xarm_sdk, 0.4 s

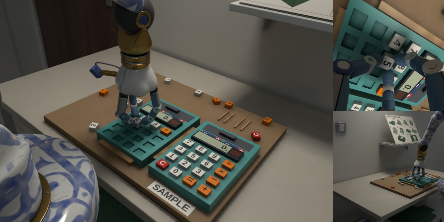R 409 63 868, 8 6 -99, 100 -1 8, 20, tips 0 -18 146, 16 9 146, -15 9 147. Base. Camera 17 -328 1252, 66 51 -55, 64 -77 5
arm.set_servo_cartesian([409.5, 63.2, 868.3, 175.5, -3.6, 89.6])
arm.set_gripper_position(120)
arm.move_thumb(0.0, -18.0, 146.3)
arm.move_index(16.0, 9.5, 146.3)
arm.move_middle(-15.3, 8.5, 146.7)
base.move(0.0, 0.0, 0.0)

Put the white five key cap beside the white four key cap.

arm.set_servo_cartesian([409.3, 62.3, 865.3, 174.9, -4.6, 88.2])
arm.set_gripper_position(31)
arm.move_thumb(0.0, -11.7, 143.9)
arm.move_index(8.1, 5.0, 142.8)
arm.move_middle(-7.8, 3.1, 143.2)
base.move(-0.1, 0.1, 0.0)
